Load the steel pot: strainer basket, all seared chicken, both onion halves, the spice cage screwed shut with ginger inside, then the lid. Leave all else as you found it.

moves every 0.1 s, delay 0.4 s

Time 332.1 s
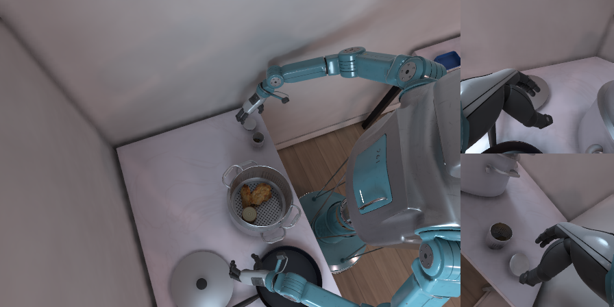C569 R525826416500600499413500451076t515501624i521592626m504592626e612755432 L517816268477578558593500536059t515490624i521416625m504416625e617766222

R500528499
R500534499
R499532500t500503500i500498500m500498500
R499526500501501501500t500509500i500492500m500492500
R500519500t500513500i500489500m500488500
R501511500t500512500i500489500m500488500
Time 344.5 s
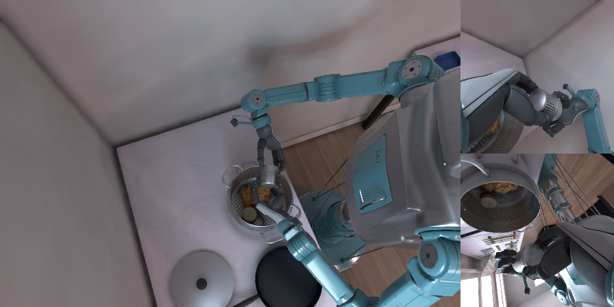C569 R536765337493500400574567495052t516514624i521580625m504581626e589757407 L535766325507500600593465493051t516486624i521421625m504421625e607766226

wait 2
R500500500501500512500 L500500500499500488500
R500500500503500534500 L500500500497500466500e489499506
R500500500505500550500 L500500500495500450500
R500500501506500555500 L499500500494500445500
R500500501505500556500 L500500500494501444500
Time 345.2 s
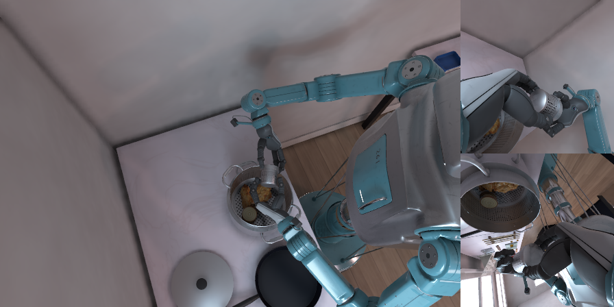C569 R536766337493500400573568495052t516514624i521580625m504581626e589757407 L535766325507500600593463493058t515490624i521417625m504417625e607766226

R500500500505500556500 L500500500494501444500
R500500500505500555500 L500500500494501444500
R501499500505500555500 L501500500494501444500
R501499500505500555500 L500500500494501445500t500494500i500505500m501505500
R500500500505500554500 L500500500494501446500
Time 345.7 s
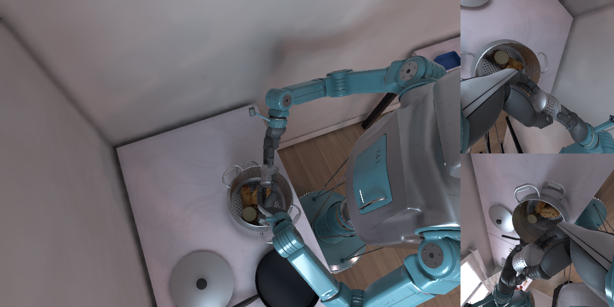C569 R536766337493500400490600501052t515514624i521580625m504581626e602762416 L535766325507499600527404497058t515490624i521417625m504417625e595763231

R499500500504501544500 L500500500495501457500i500505500m500505500
R499501501502501523500 L500500500497500478500t500496500i500505500m499500500
R500500500 L500500500499500494500t500496500m500499500
R500500500500500501500 Lt501489498i500507499m500504499
R500500499498500490500 L500500500501500511500t502474494i499516497m501510498
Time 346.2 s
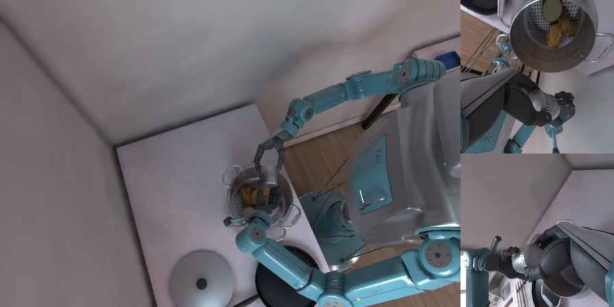C569 R536765337494501400412547506052t515514624i521580625m504581626e623768418 L535766325507499600434425504050t515485624i521421625m504421625e578756242

R500500500496500468500 L500501500503500532500t504462488i499526493m500514496
R500499500495500451500t501522496i499486498 L500500500505500549500t503466490i499525494m501512497
R500499500495500445500 L500500499506499555500t502467490m501513497
R500500500495500444500t502523496i499485498 L500500499506499556500t502470492i499521495m501512498
R500500500495500444500 L500501499506500556500t501474493i499518496m501509498
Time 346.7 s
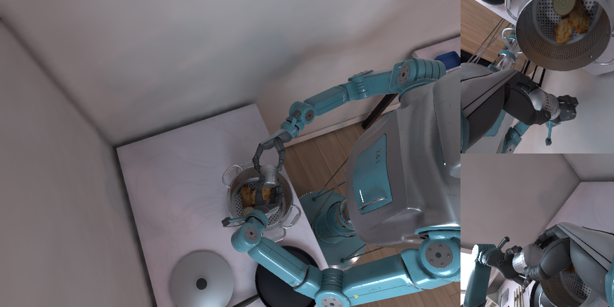C569 R536766337493500400409540506052t515514624i521580625m504581626e625769418 L535766326507500600429430505045t516482624i522422625m504423625e576755244

R500500500495500444500t503524496i499484498m500490498 L499500499506500556500t501480496i499514498m501507499
R501499500494500444500 L499500499506499555500t500485497i499510498m500505499
R501499500494500444500 L500501499506499555500t500488498i499508499m500504499e537511488
R501500500494499444500 L500501500506499556500t500490499i499507499m500503499
R500499500496499454500e474485490 L499502499504499546500t500489499
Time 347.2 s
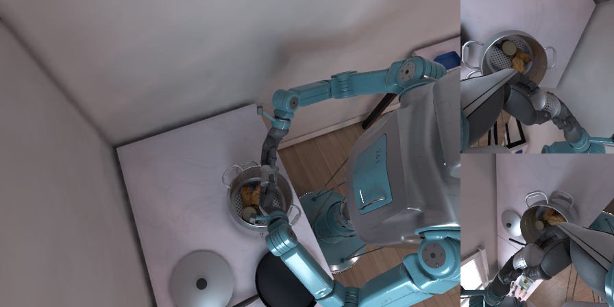C569 R536766337492500400490600501052t514514624i521580626m504581626e607765416 L535766326508499600528404497044t516483624i522424625m504424625e590762232

R500499500498500476500 L499503498502498524500t499482497i499511498m501505499
R500499501499500493500 Lt496479496i499512498m501506499
Lt493481496
L500503500500500499500t493482496i500511498
R499499500 Lt492484496i500510498
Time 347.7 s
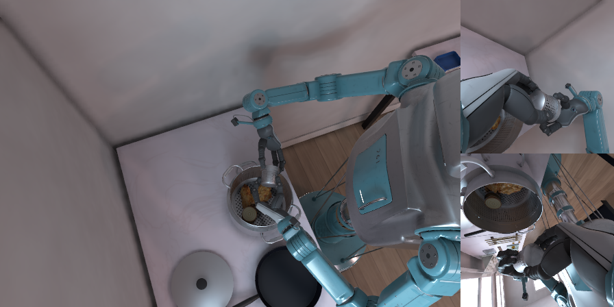C569 R536766337493501400573568495052t514514624i522581626m504582626e590757408 L535765325507500600593463493044t520483625i521425625m503424625e607766227

Rt505524496 Lt494487498i500508499m501505499
Lt497495500i500503500m500502500
Lt500501500i499500500m500499500
Lt500501500i499499500m500499500
Lt499501500i500499500m500498500
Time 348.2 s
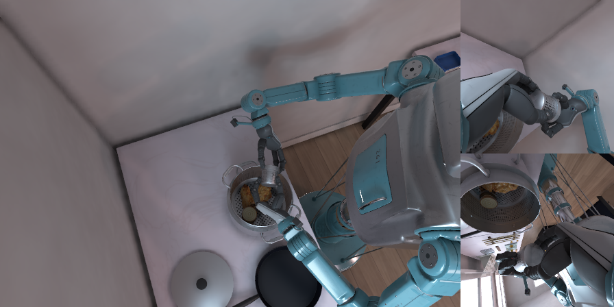C569 R536766337493501400574567496052t513515624i522581626m504582626e588756408 L535765325507499600594465493043t520482624i521425625m504423625e607766226

Lt499501500i500498500m500498500
Lt498504500i500495500m500495500
Rt499524495i499483497 Lt496506500i500494500
Lt495504500i500496500
Lm501499500
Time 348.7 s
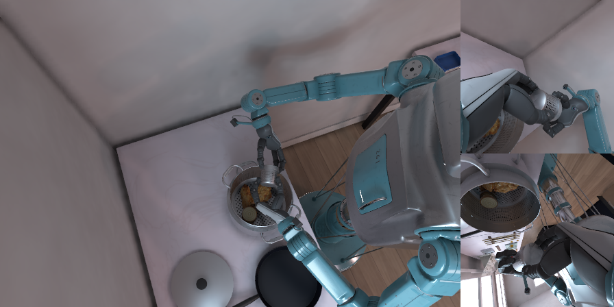C569 R536765337493500400574567495052t518514625i521581626m504581626e588756408 L535766325507500600593465494049t521485625i521422626m503421626e607766226

hold
Lt499500500
R500500500500500502500 L500500500500501498500t499498500i500501500m500503500
R500500500502500517500t500523496i500485498m500491498 L500500500498501483500t499495500i500507500m500505500
R500500500503500533500 L500500500497500467500i500509500m500506500
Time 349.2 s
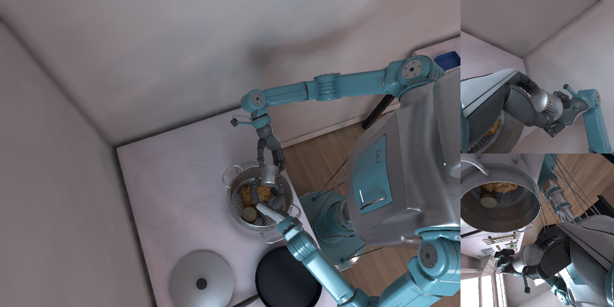C569 R536765337493500400574567495052t516514624i521580625m504581626e588756408 L535766325507500600593465494059t516490625i521416626m504417626e608766226

R501499501503500528500 L500499500497499472500t500496500i500504500m500506500
R501500501501500512500 L500500500498500488500t500501500i500504500
Lt501487498i500508498m500503498
R499500499500500498500 L500500500500500502500t503472494i500517496m500507497
R500499500498500483500 L500500500502500517500t504461488i499523493m500511496
R500499500496500467500 L500500501504500533500t503465490i499522494e511499491
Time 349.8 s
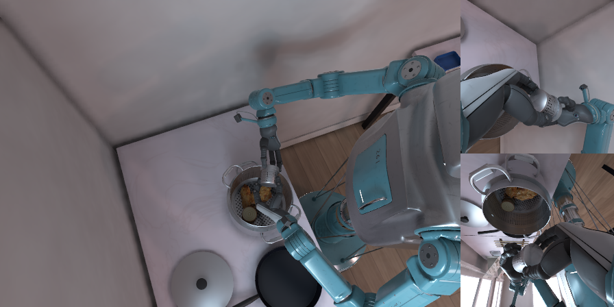C569 R536765337493500400549587497052t516514624i522580625m503581626e593758412 L535766325507499600577436494049t515487625i521423626m504423626e605767229

R500500499497500471500 L499501500503500528500i500523494m501511497
Rt506521496i498486498 L499501498501499513500t495470492i500521495m501509498
Lt492475494i501518496m501505499
Rt509521497i497487498m500491498 Lt490480496i501514498m501503500
Rt510522497 Lt489485497i501511498m501502500
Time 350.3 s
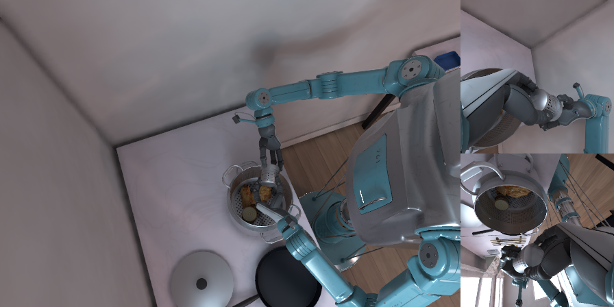C569 R536765338493500400566575495051t511514624i523580625m504581626e590757409 L535766326508499600588454493044t521484624i520424625m504426624e607767227

Lt494491499i500506499m500501500
Rt509523496i498486498 L499499500t502499500i500501500
Lt504500500i499500500m500500499
Rt506525496 Lt503501500i500499500m500499500
R500500500500500499500i498485498 Lt501501500i500498500m500498500
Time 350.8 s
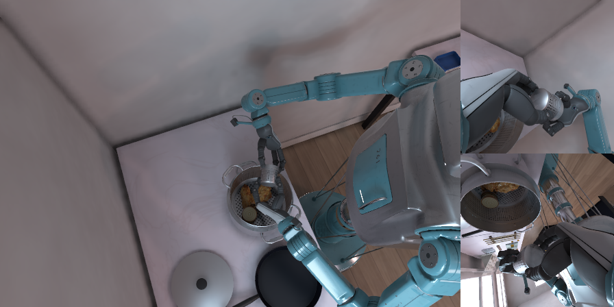C569 R536765337493500400574568495052t511514624i522580625m504581625e589756408 L535766325507499600593463493044t519484624i521424625m504427625e607766226

R500500500t502525496 Lt500502500i500498500m500497500
Rt500524496 Lt498505500i500494500m500492500
Lt496504500i501496500m500491500
Lt495502500i501497500m500495500
Lt496500500
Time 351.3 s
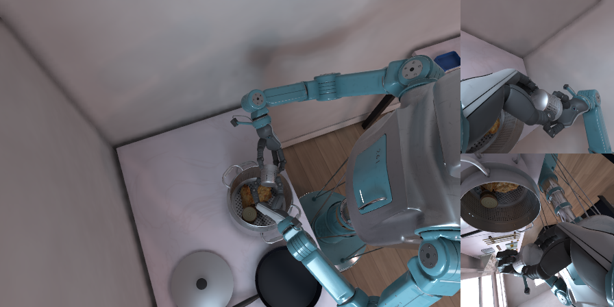C569 R536765337493500400574567495051t518514624i521580626m503580625e589756408 L535766325507499600593464493049t522487625i520422625m504425625e607766226

Rt499524495 Lt497499500
hold
R500500500501500509500 L500500500499500492500t499495500i500505500m500505500
R500500500503500527500 L500500500497501474500
R501500501503500533500t499524496m502492499 L501500500497500467500t500495500i500505500m500505500
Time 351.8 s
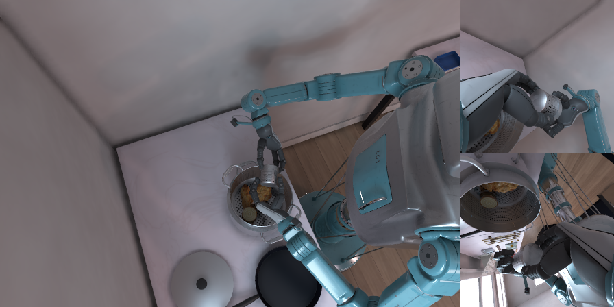C569 R536765337493500400574567495051t518514624i521580626m503580625e589756408 L535766325507499600593464493059t518491625i521417625m504416625e607766226

R501499501502500520500 L500500500498500480500t500496500i500505500m500505500
L500500500499500494500t500501500i500501500m500501500
Rt499523496 Lt501488498i500508499m500503499
R499500500499500491500 L500500500501500509500t502472494i499516497m501507498
R500500500497500473500 L500500501503500527500t504461488i499524493m501511497
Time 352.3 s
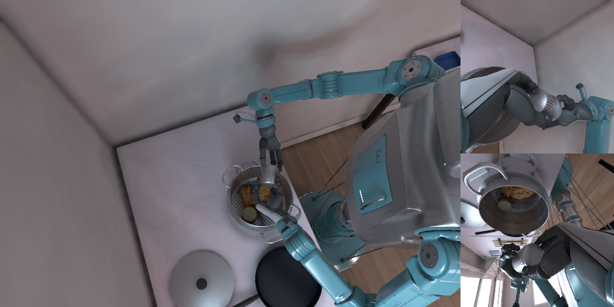C569 R536766337493500400552586496052t517514624i521580626m503580625e593758412 L535766325507499600579439494050t515486625i521422625m504421625e605767228

R500500500496500467500t501521496i499486498 L500501500503500533500t503465490i499524494
R501500499498499479500t507520497 L499500499502499521500t498466490i500525494m500510498
Rt513520498i498489498 L498500499t490469492i501522495m500506499
Rt515520498m499492498 Lt485474494i502518496m501503500
Rt516519498i497491498 Lt483480496i503514498m501500500
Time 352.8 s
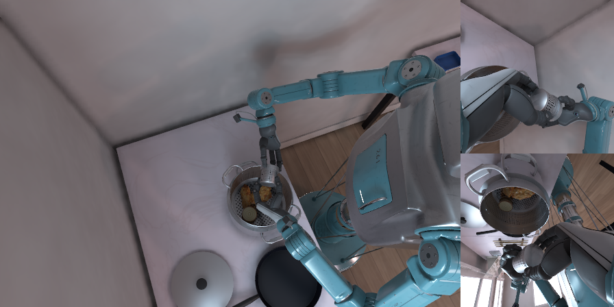C569 R536765338492500400561579496052t510514624i522580626m504581626e591757410 L536766326508499600585448493044t520483624i520423625m504426624e607767228

Rt516519498i496491499 Lt490487498i501510499m501499500
Rt515521497i496489498 Lt497495500i500504500m500501500
Rt510523496i497485498m500491498 Lt505500500i499500500
Rt505525495i498482497 Lt504501500i499498500m500503499
Lt501501500i499497500m500502499
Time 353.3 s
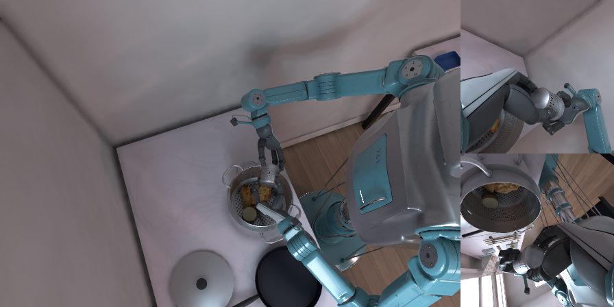C569 R536765337493500400573568495051t507513624i523578625m505581626e588756408 L536766326507499600593463493042t526484624i519424625m503429624e608767227

Rt499525495 Lt500502499m500500499
Lt499505500i500495500m500496500
Rt498524496 Lt494507500i501493500m501490500
Lt491504500i502496499m501489500
Lt492501500i502498500m501494500
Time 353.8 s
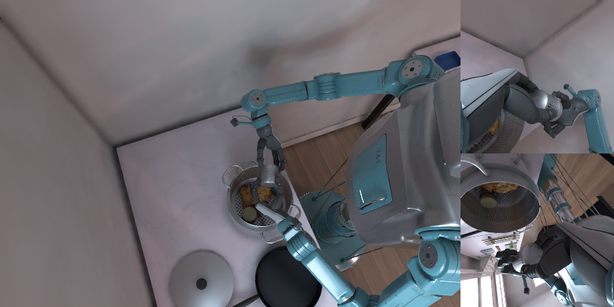C569 R536765337493500400574567495051t520514624i521581625m503580625e588756408 L535766325507499600593464493047t527485624i519422626m503425625e608767227

R500500500500500501500t499522496i499484498m502493499 L500500498t494500500m500499500
R500502499500497507500t499522496 L498500486
R501503497501494515500t499522496i499485498 L496501471499500500500
R501504495502490521500 L490504460492499497500
R501505495503489524500t499522496 L483508456485497495500
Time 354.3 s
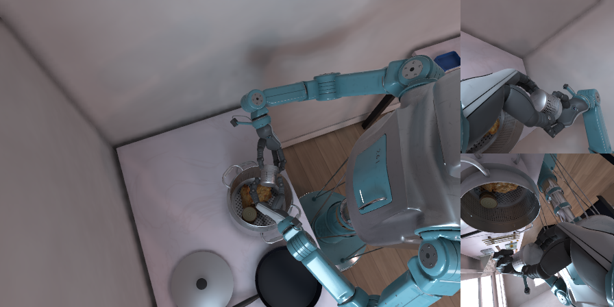C569 R536765337493500400574567495051t518514625i521581625m503580625e588756408 L535766325507499600593465493061t519491624i520416625m504414625e608767227

R501505495503488525500 L478511459479496494500t499499500
R501505496502487525500 L475515462475496493500
R501505496501486524500 L472519462476496495500
R500505495500486524500 L471523462479497497500
R500504495500486524500 L473527463483500501500
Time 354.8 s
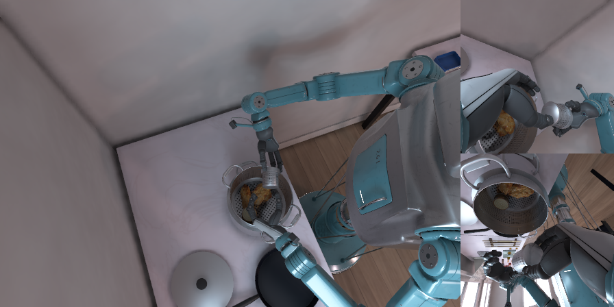C569 R537767336506502400553585505052t516514624i522581625m503581626e588755408 L531768310505510599592461499061t516491624i521415626m504415625e607759216

R501504495500485524500 L474529464487502504500
R501503496499485523500 L474531464490503506500
R501503495499484523500 L474531464491503507500
R500503496498483523500 L474531464491502507500
R500503496498482522500 L475531464491501507500
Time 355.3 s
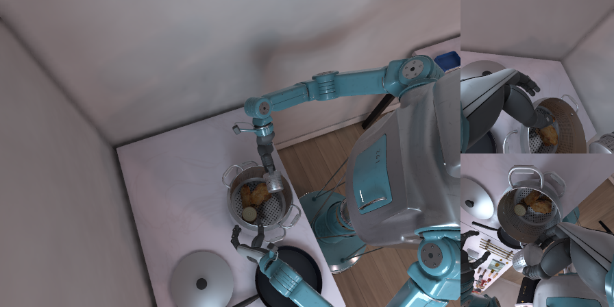C569 R538770333528510405509599513052t515514624i522581625m503581626e587755408 L518780289502546589588457520060t515491624i521415626m504415625e600751211

R500502496497482521500 L475532464490500507500
R500502495497482521500 L475531465489498507500
R500501496497481520500 L475531464488495507500
R500501496498481520500 L475530464488493507500
R500501496497481520500 L475530464487490507500
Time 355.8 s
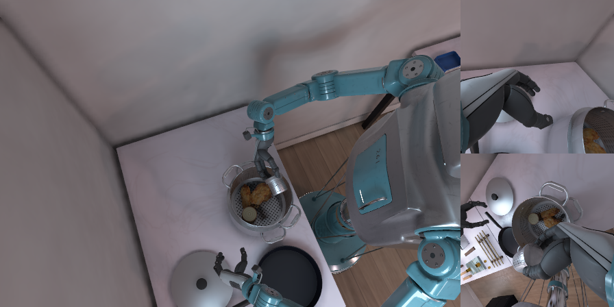C569 R539773331549523416464593505052t515514624i522581625m503581626e586754408 L505797269500561579593471522060t515491624i521415626m504415625e596750213

R501501496497480520500 L475528465487488508500
R501501496497480521500 L479524471488488507500
R501501496497481521500 L484518478490490505500
R501501496497481520500 L491510487494494503500
R501501496498481520500
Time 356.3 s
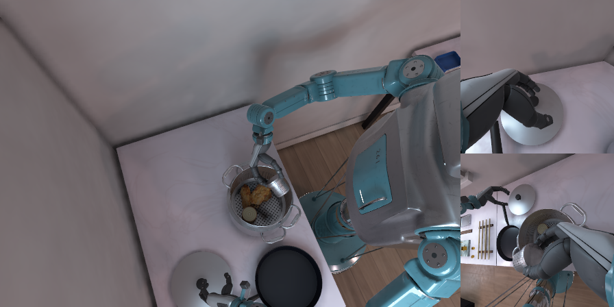C569 R540774330563540434435574482052t515514624i522581625m503581626e585753407 L491814249486575564593488535060t515491624i521415626m504415625e590753220

R501501496498481520500
R502501496497480520500
R503501496497480520500
R503501496497481520500
R503501497497481520500
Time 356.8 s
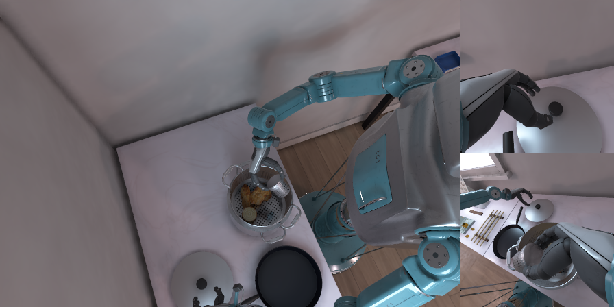C569 R541776329565561454424545453052t515514624i522581625m503581626e584753406 L485822239472582550588500548060t515491624i521415626m504415625e586754226

R503502497497480520500
R503502496497480520500
R503502496497481521500
R504502496498481521500
R505503496499481520500 L500500500
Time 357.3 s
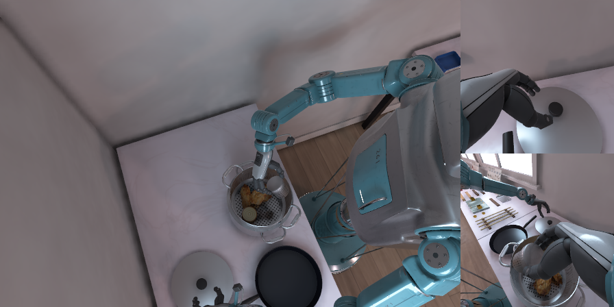C569 R542777327551581471435514425052t515514624i522581625m503581626e584753406 L484822239472582550588500548060t515491624i521415626m504415625e586755226

R509503491504485520500
R512504486510491521500
R513503484513497518500 L500500500
R512502486512501513500
R507500491508502507500
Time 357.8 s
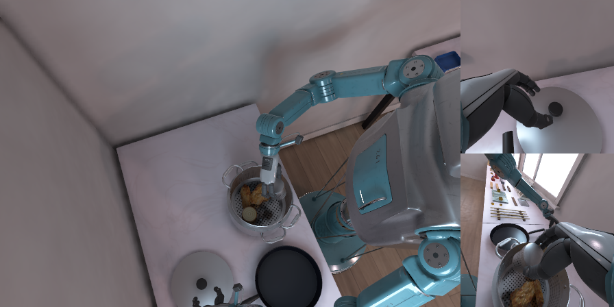C569 R542779326529593480461492408052t515514624i522581625m503581626e585754407 L484822239472582550588500548060t515491624i521415626m504415625e586755226

hold
hold
hold
hold
R501513500
